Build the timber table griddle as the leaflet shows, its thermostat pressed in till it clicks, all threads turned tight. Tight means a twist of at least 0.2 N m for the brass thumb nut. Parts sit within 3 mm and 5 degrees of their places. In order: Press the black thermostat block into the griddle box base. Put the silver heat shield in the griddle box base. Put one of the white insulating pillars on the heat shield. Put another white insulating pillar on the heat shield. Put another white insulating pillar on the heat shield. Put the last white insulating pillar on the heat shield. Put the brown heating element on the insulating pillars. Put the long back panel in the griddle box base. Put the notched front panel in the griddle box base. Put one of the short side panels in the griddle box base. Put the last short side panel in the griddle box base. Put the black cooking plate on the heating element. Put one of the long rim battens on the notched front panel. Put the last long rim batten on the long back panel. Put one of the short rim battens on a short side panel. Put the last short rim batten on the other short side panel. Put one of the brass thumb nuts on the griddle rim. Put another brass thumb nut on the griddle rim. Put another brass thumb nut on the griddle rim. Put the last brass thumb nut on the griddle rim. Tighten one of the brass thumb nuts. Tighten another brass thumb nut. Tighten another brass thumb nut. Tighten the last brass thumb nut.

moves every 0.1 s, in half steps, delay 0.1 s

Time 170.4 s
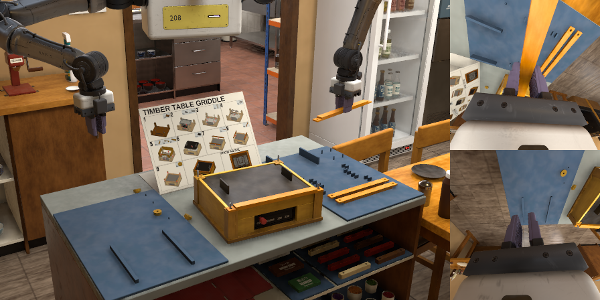C522 R413633601500600500577500563015e341563630 L603653706500600501567500426021e624529723

L411522438498512501500
L408520443498512501500
L403520447498510501500
L401520452500510500500
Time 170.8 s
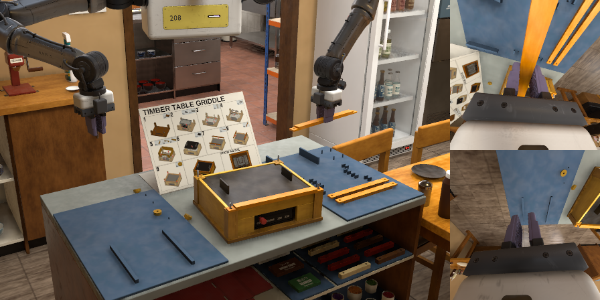C522 R413633601500600500577500563015e341563630 L584657693500600500561500420021e623551732

L399520459500510500500
L397518462500510500500
L395518467500510500500
L394518471498510501500
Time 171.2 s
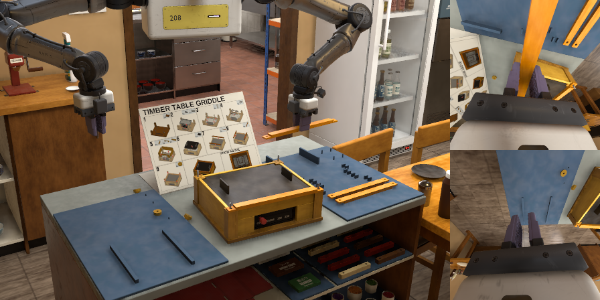C522 R413633601500600500577500563015e341563630 L563661684500600501555500416021e612584740

L394516477498510501500
L393516482500508500500
L391516482500508500500
L393516482500508500500
